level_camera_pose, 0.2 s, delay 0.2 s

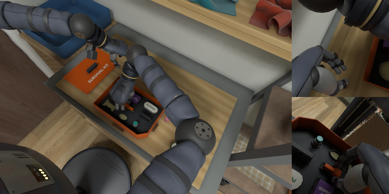R -60 564 249, -1 100 -1, -55 -1 -84, 19, tips 15 28 124, 24 62 125, 6 62 125, -10 42 57, -22 41 52. L -83 510 418, 0 100 0, -98 0 -20, 16, tips 14 -31 124, 24 -62 125, 6 -62 126, -10 -40 66, -21 -39 59. Base. Camera 642, 4 89 46, 100 -4 0
R485641312499600499445499416019t500500500i500500500m500500500r500500500l500500500 L479628354500600500402500480016t500500500i500500500m500500500r500500500l500500500 B500500500

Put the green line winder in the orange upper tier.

R485636312499600499445499417024i500504500m500504500r500500503l500499503
